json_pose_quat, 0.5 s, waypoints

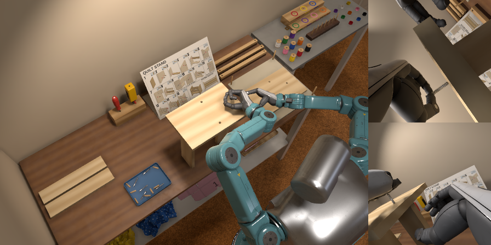R 545 -106 1129, 12 97 -22, 99 -9 13, 38, tips 15 20 124, 21 73 125, 4 73 125. L 592 1 1219, 75 64 -18, -65 76 -1, 0, tips 18 -38 106, 19 -53 108, 7 -45 63. Base. Camera 2 585 2397, 43 -28 -86, -57 -82 -2
{"right": {"position": [0.545, -0.106, 1.129], "rotation": [0.382, -0.550, -0.556, -0.492], "gripper": 0.038, "thumb": [0.015, 0.020, 0.124], "index": [0.021, 0.073, 0.125], "middle": [0.004, 0.073, 0.125]}, "left": {"position": [0.592, 0.001, 1.219], "rotation": [0.600, -0.269, 0.721, 0.217], "gripper": 0.000, "thumb": [0.018, -0.038, 0.106], "index": [0.019, -0.053, 0.108], "middle": [0.007, -0.045, 0.063]}, "base": [0.000, 0.000, 0.000]}

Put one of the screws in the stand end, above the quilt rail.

{"left": {"position": [0.592, 0.001, 1.208], "rotation": [0.600, -0.270, 0.721, 0.217], "thumb": [0.020, -0.048, 0.101], "index": [0.022, -0.042, 0.101], "middle": [0.007, -0.045, 0.064]}}
